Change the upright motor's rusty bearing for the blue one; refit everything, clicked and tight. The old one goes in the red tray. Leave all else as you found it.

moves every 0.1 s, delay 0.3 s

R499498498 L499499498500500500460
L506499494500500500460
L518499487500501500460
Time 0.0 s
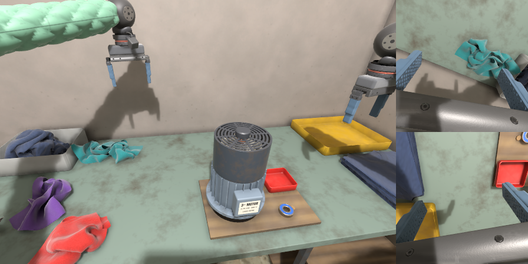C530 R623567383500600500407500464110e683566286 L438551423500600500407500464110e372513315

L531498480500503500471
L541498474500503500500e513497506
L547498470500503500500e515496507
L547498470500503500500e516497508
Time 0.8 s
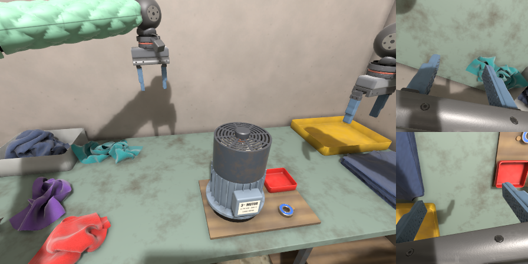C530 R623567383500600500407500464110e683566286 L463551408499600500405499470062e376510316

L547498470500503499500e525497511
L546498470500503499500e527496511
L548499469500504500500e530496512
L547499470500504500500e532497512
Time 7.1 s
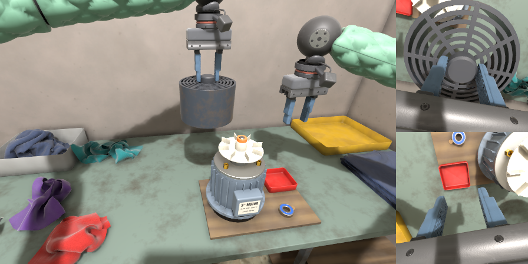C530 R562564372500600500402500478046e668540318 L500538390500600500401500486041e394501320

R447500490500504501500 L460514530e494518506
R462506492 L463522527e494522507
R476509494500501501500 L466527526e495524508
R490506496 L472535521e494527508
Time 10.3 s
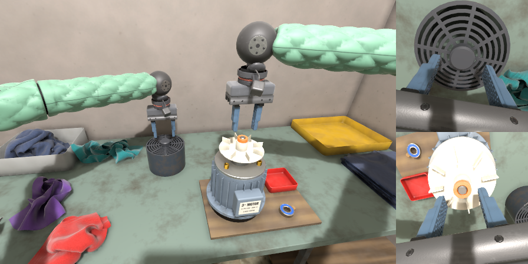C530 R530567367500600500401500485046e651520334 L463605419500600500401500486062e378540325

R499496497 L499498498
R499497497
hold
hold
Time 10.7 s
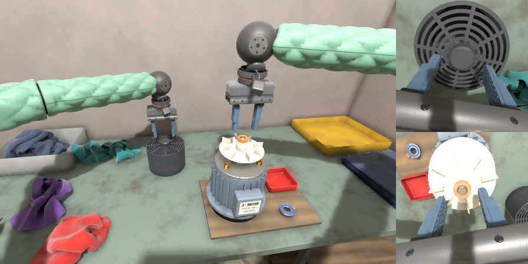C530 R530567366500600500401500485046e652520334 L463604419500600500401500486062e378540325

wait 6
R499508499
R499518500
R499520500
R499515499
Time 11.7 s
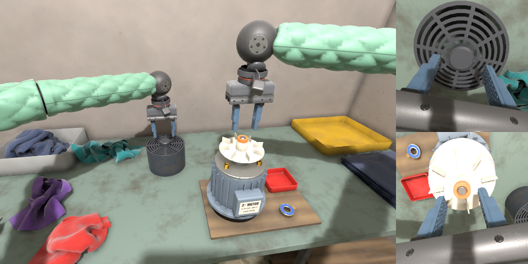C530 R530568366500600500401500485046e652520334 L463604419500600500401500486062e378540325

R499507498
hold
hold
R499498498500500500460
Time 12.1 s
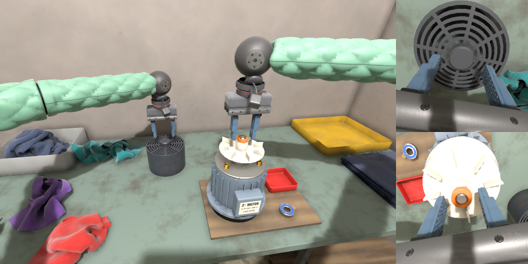C530 R530575367500600500401500485046e652522334 L463604419500600500401500486062e378540325

R499498498500500500460
R499499499500500500460
R500499499500500500460
R499499498501500500490
R498499498501500500490
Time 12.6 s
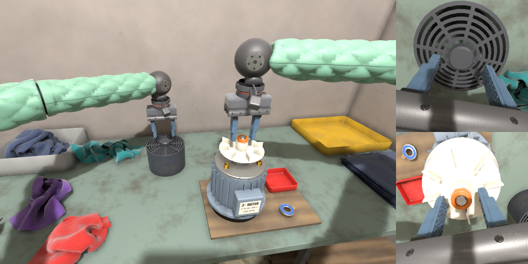C530 R530575366500600500401500485032e652522334 L463604419500600500401500486062e378540325

R498499498500500500490
hold
hold
hold
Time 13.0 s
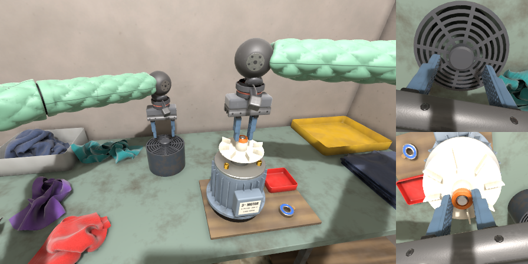C530 R530575366500600500401500485029e651522334 L463604419500600500401500486062e378540325

hold
R499494498 L499486498e507496503
R499490498 L500472498e508488502
R498484498 L502458497e510483502
R499478499 L506453493e511482502
R503479502 L512450488e512479501
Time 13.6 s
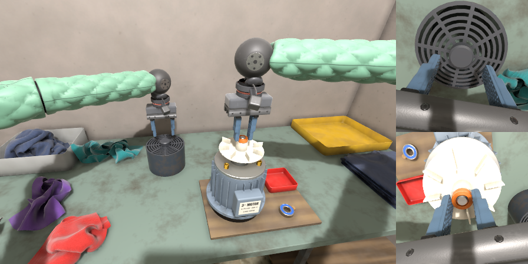C530 R530575366500600499401500485029e652522334 L463599419500600500401500486062e378536324

R509480508 L519455484
R521484520 L527461478
R531491531e512516493 L532467474500500500484
R537497536e512520493 L536474471
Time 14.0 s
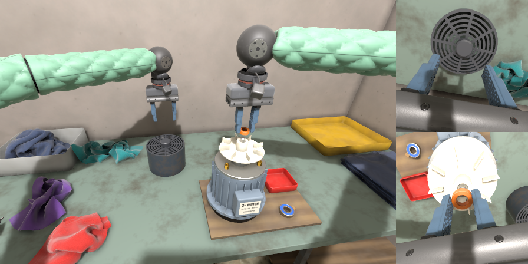C530 R532566368500600500401500485029e653520333 L468580415500600500401500486062e380526323

R538502537e511518493 L537480470
R538503537e509517494 L537484468
R538505537 L538486466
R536509536 L539490466e522493507
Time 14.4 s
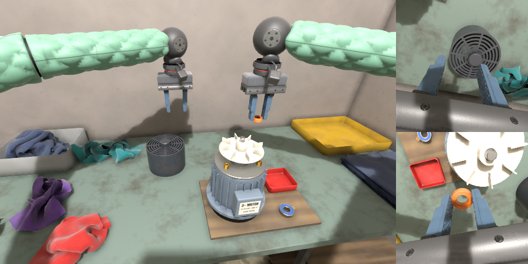C530 R546565383499600499401499485029e658528328 L483569404500600500401500486046e384519323

R536515536 L541493466e525493508
R534522533e504505497 L539495467e525495508
R532528531 L540495467e527497509
R527534526 L540495467e527497508
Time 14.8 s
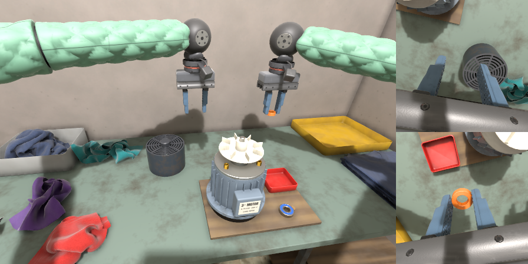C530 R562570399499600499401499485029e662534325 L500565390500600500401500486046e391514324

R522541521 L539497467e530498509
R517547516 L539498467e530497508
R512549511e498503504 L536500470
R507552507 L526505476
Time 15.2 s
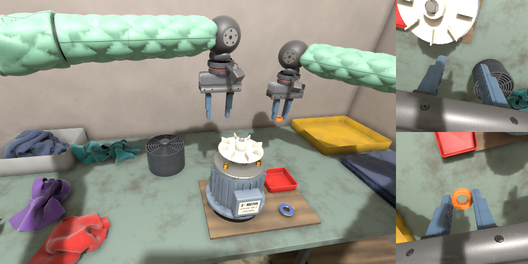C530 R573582410500600499401500485029e664537323 L515564378500600500401500486046e398511326

R503550504 L514509486
R500553500e493497509 L505507493
R500553499e491494511
R500551499e489492514
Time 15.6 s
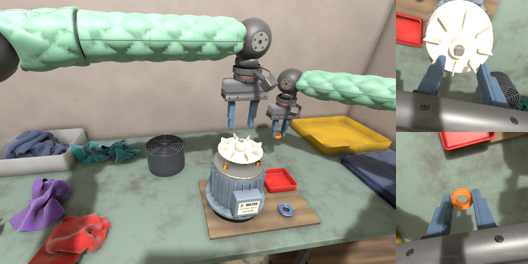C530 R578608416500600499401500485029e664541324 L528566367500600500401500486046e408509328

R500551498e487493517
R500541498
R500529498e488496515
R500519498e488493514
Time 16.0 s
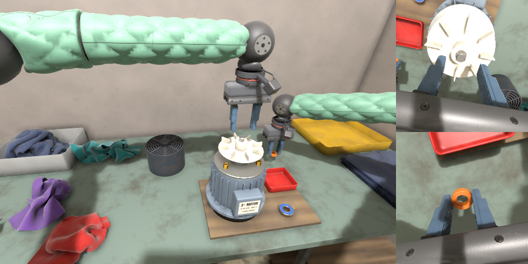C530 R578631416500600499401500485029e661539327 L529567367500600500401500486046e408509328

R499509499500500500517e489490512
R499503498e491494510
Re493496508
hold
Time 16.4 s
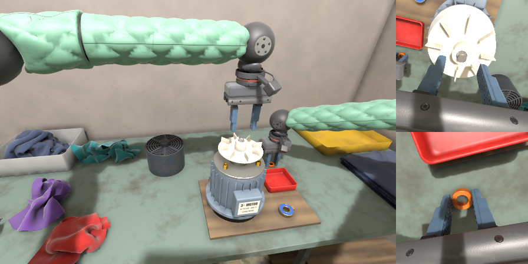C530 R578641416500600500401500485029e659537330 L529567367500600500401500486046e408509328

R500496499
R500489499
R499482499
R499480498
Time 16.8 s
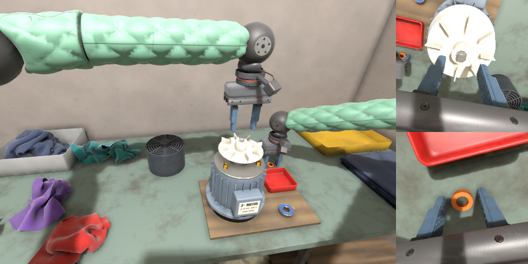C530 R578641415500600499401500485046e658536330 L529567367500600500401500486046e408509328

R499483498
R500489498
hold
R500498499
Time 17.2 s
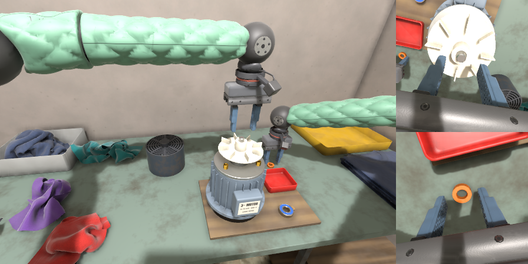C530 R578635415500600500401500485046e660535328 L529567367500600500401500486046e408509328

hold
hold
hold
L500506498
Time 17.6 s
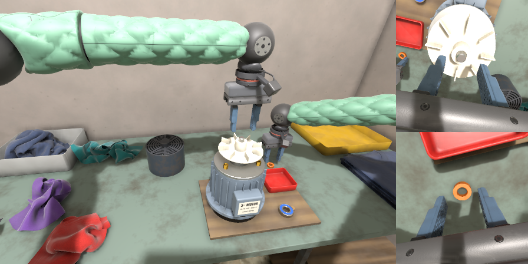C530 R578634415500600499401500485046e660535328 L529567367500600500401500486046e408509328

L500514498
L500521498
L500522499
L499519499
L499512498
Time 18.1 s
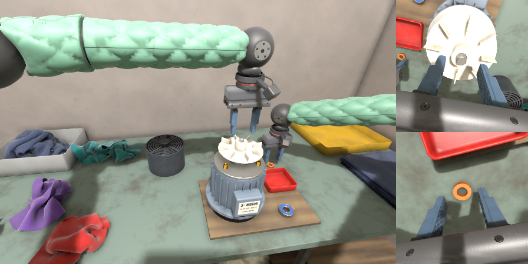C530 R578634416500600499401500485046e660535328 L529571367500600500401500486046e408512329

L499505497
hold
hold
L500498499500500500460
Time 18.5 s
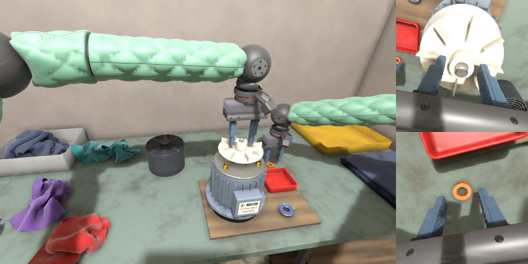C530 R578634415500600499401500485046e660535328 L529579367500600500401500486046e408516330

L500498499500500500460
L499499499500500500460
L499499498500500500490
L499499498500500500490
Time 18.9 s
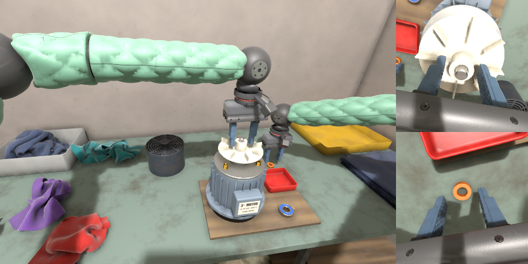C530 R578634415500600499401500485046e660535328 L529579367500600500401500486038e408516330

L499499499500500500490
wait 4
R499486499 L499494498
R499472499 L499490498
R499457498 L499485498
R500449497e502494495 L499478498
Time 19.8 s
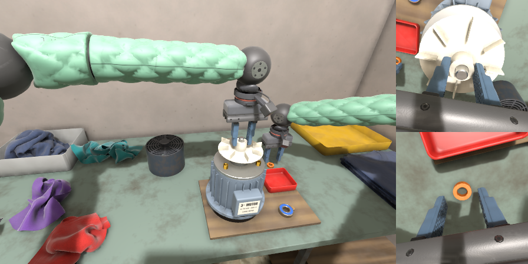C530 R578634416500600499401500485046e660535328 L529579367500600500401500486033e408516331

R500445497e501493496 L499468498e507488497
R499446497e499491499 L499466499e507486496
R497445497 L494466500
R495447495 L486475501
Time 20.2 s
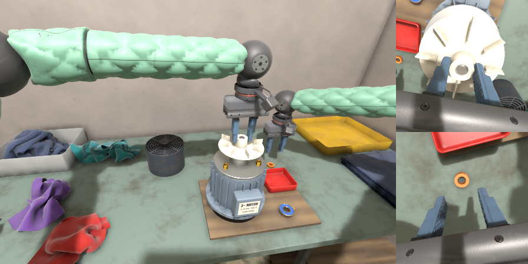C530 R578615415500600500401500485046e663533323 L529573366500600500401500486033e408512329

R491447492 L470484504
R487448487 L456492505
R482450481e495485501 L447497507e462508491
R478455477500500500506 L446501507e463509490
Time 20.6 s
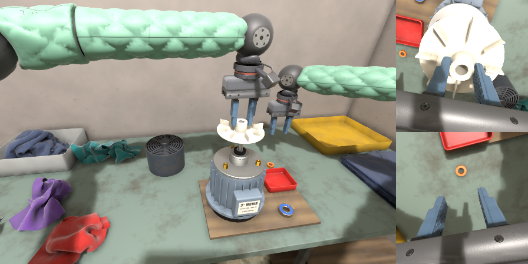C530 R577596415500600500401500485046e663530322 L527562367500600500401500486033e406507327

R474463472500500500500 L448502506e464510489
R470470469 L448504507e465512488
R467477465 L448505507e465513487
R464484464 L450509507e467515488
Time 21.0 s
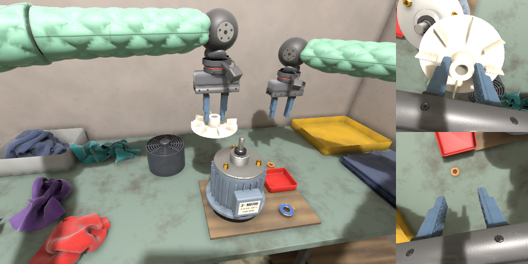C530 R569574407500600500401500485052e662522320 L504561371500600500401500486033e385510320

R462489462 L454520506e471520491
R461493461 L461533505e475525494
R463495461 L471542503e482528498
R463496461 L480547502e487529501
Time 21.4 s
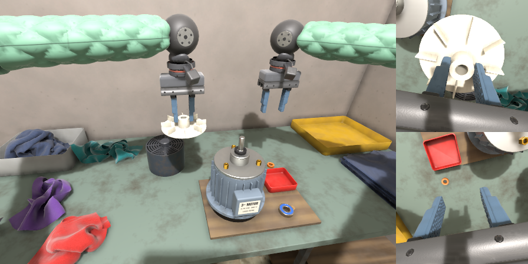C530 R555565392500600500401500485052e659515321 L482565374500600500401500486033e369515313

R463498462 L486550501e492530504
R465500464 L491551500e494531505
R474505473 L494552499e498531507
R484509483 L497552499e501531508
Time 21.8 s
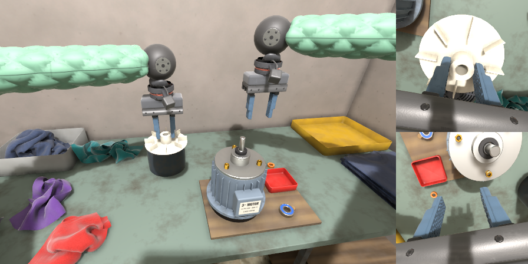C530 R540564376500600500401500485052e653505324 L471584376500600500401500486033e362526312

R493506492 L499553499e502532508
R498502497 L500553498e503533508
L500550498e503531507
L499548498e504531507
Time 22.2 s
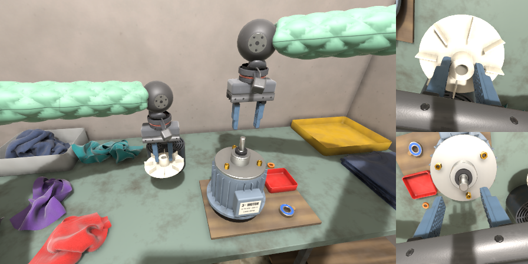C530 R530567367500600500401500485052e650501326 L470607377500600500401500486033e361538314

L499540498e504528506
L499529499e505519505
L499518499e505513504
L500510499501500500513
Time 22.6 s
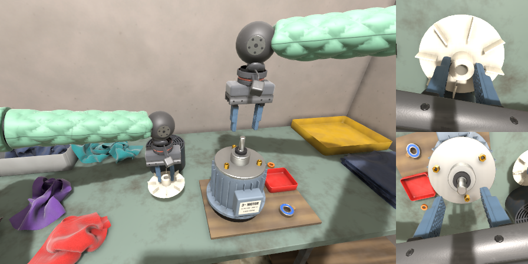C530 R530567367500600500401500485052e649501326 L469630376500600499401500486033e361550316

L500503499
L500500499500500500500
hold
L500497499
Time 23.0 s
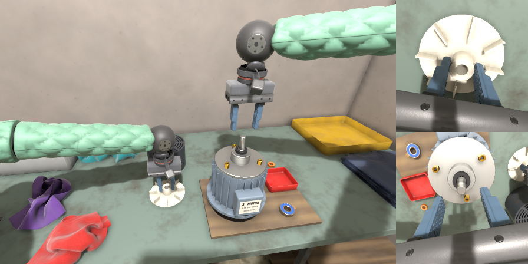C530 R530566367500600500401500485052e649501326 L469636376500600500401500486033e362551317

L499489498
L499481498
L500478499
L500480499
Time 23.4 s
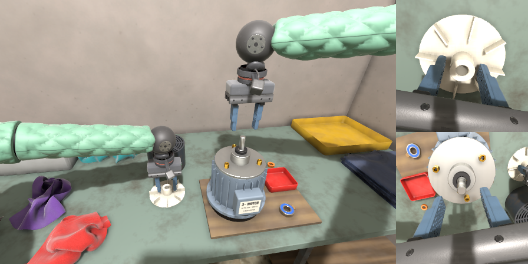C530 R530566367500600500401500485052e649501326 L469636377500600500401500486046e362551316

L499488499
hold
hold
hold
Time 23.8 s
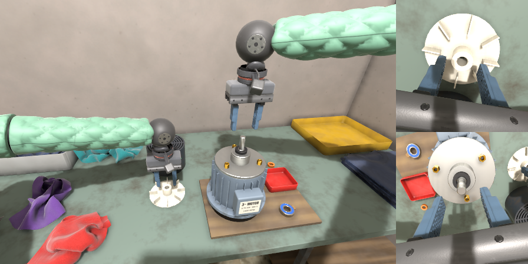C530 R530566367500600500401500485052e649501326 L469629377500600500401500486046e361548316

hold
L500499499
hold
L500499499
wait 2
R499509498
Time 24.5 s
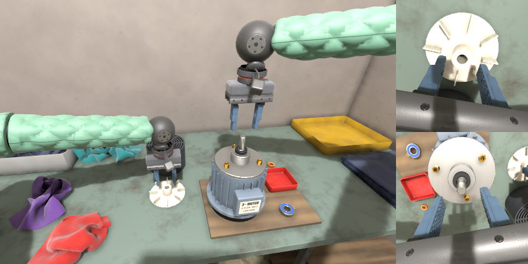C530 R530566367500600500401500485052e649501326 L469628377500600500401500486046e361548316

R500522498
R500533499
R500537499
R499530499
R499520498
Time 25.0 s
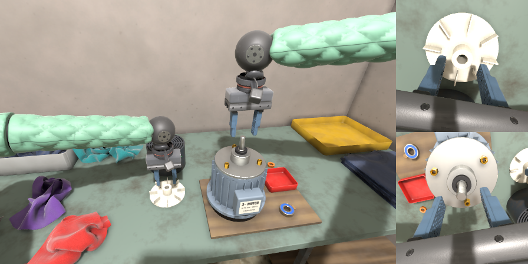C530 R530575367500600500401500485052e649503328 L469628377500600500401500486046e362548316

R499508498
hold
hold
R500498499500500500460
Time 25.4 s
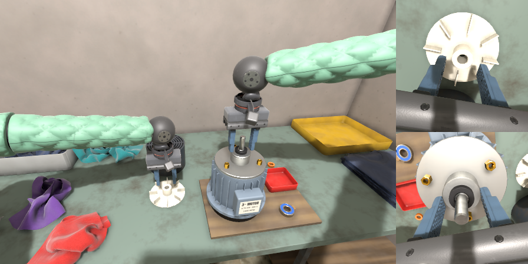C530 R530585367500600500401500485052e648505329 L469628377500600500401500486046e361548316

R500499499500500500460
R499499498500500500460
R499498498500500500460
R499498498500500500490
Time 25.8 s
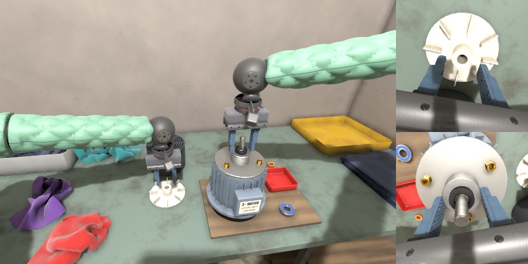C530 R530585367500600500401500485050e648505330 L469628377500600500401500486046e361548316

R499498498501500500490
R499498498501500500490
hold
hold
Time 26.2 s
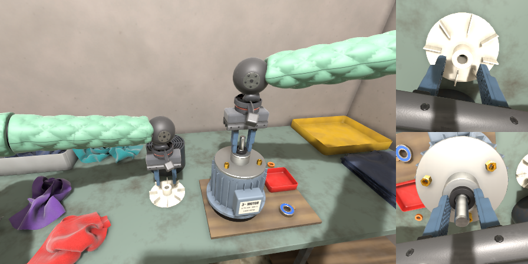C530 R530585367500600500401500485035e648505329 L469628377500600500401500486046e361548316

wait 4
R499488498e498500504 L500486498
R499476499e499497501 L500471499
R499464498e498492497 L501456499500502500500
R500459498e498490495 L502450498500505500500
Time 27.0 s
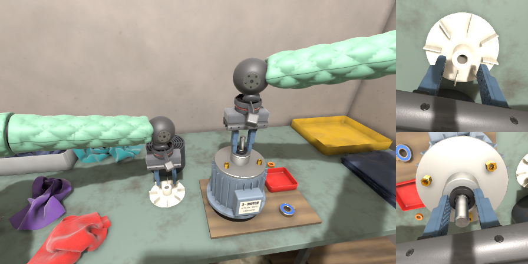C530 R530584367500600500401500485035e648505329 L469627376500600500401500486046e361547316

R504461501e499492495 L505444499500512500500
R509472506e502499497 L509446499500520500500
R521483517e509511495 L515449501500531500500
R534490526e515521494 L520451502500540500477
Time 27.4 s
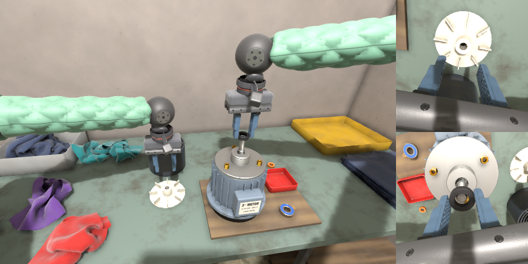C530 R531569367500600500401500485035e650502326 L471607377500600500400500495046e362537315

R541496531e518526493 L524460501500547500500
R543500532e516526494 L525467500500551500500
R543502532e514526495 L525476500500554500500
R542503531e512523495 L524482500500554500500
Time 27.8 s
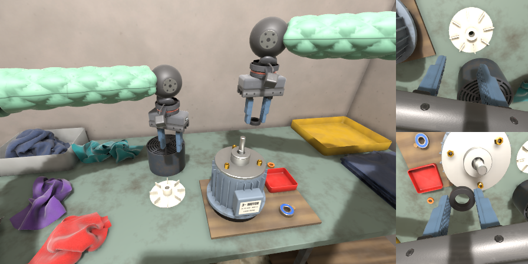C530 R543565377499600500401499485035e657510322 L479587378500600500412500548035e368529317

R542505532e510522496 L524487500500554500500
R542508532e508521498 L524490501500553500500
R542511532e507519498 L525492501500554500500
R542515531e504516500 L526494501500554500500
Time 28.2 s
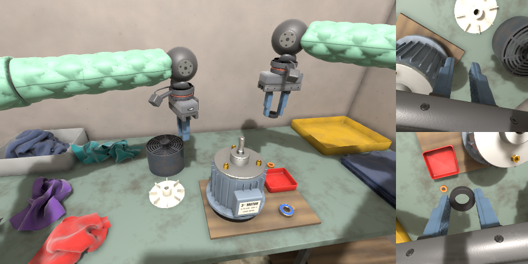C530 R561567392499600500401499485035e664522318 L489579378500600500472500596023e376530322

R539521528e504516500 L525497500500553500500
R536525527e502514502 L524496500500553500500
R532532524e501513503 L525497500500553499500
R529538521e500511504 L525497500501553499500
